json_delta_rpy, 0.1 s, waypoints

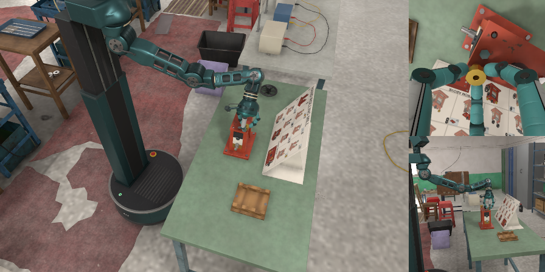R 646 92 204, 0 0 -100, -9 100 0, 26, tips 0 -23 152, 18 10 152, -17 10 152. Base. Camera 958 -838 1233, -33 57 -75, 88 48 -2

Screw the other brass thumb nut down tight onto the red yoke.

{"arm": {"position": {"x": 0.0, "y": 0.4, "z": 1.6}, "rotation": {"roll": 0.2, "pitch": 0.0, "yaw": 26.1}, "grip": 0.20, "thumb": {"thumb_x": 0.0, "thumb_y": -2.0, "thumb_z": 0.0}, "index": {"index_x": 1.0, "index_y": 1.0, "index_z": 0.0}, "middle": {"middle_x": -1.1, "middle_y": 0.5, "middle_z": -0.3}}, "base": {"forward": 0.1, "left": 0.0, "turn_left": 0.0}}
